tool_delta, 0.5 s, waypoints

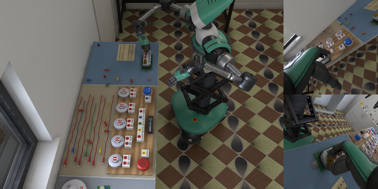R -18 1495 1727, 0 100 2, 52 2 -85, 18, tips 15 31 124, 24 62 125, 6 66 125, -9 40 59, -21 39 53. L 192 1318 1191, 0 100 0, 100 0 -5, 96, tips 15 12 123, 21 -106 124, 4 -106 125, -13 -107 122, -28 -104 102. Base. Camera 1563, -3 77 64, 100 4 0

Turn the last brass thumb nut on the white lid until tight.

R501499501500501606485t501513496i499494498m500489496r499501498l500501499 L500500500500500500500 B500500500
